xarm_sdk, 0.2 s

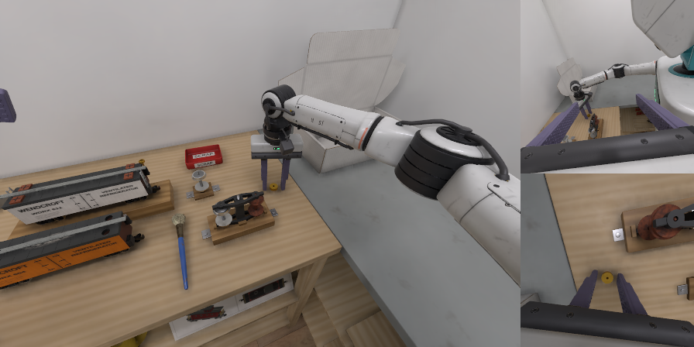R 585 -67 17, -1 0 -100, 2 100 0, 44. L 249 166 385, 42 -85 -32, -91 -42 -7, 128. Base. Camera 154 -4 452, 75 -4 -67, -5 -100 0
right.set_servo_cartesian([585.2, -66.9, 16.5, -179.9, -0.3, 178.8])
right.set_gripper_position(291)
left.set_servo_cartesian([249.1, 165.8, 385.1, -168.2, -70.7, -76.3])
left.set_gripper_position(850)
base.move(0.0, 0.0, 0.0)

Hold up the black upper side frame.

right.set_servo_cartesian([585.0, -66.9, 36.5, -180.7, -1.3, 177.6])
right.set_gripper_position(318)
